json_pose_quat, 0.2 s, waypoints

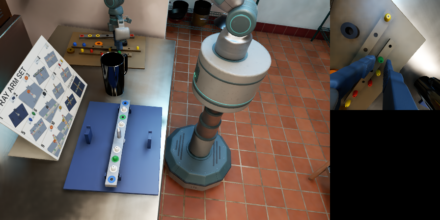R 598 -56 963, -10 15 -98, -50 85 18, 26. Base. Camera 266 1017 1777, 2 -65 -76, -98 -15 10
{"arm": {"position": [0.598, -0.056, 0.963], "rotation": [0.027, 0.263, -0.960, -0.087], "gripper": 0.026}, "base": [0.000, 0.000, 0.000]}

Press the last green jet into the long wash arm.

{}
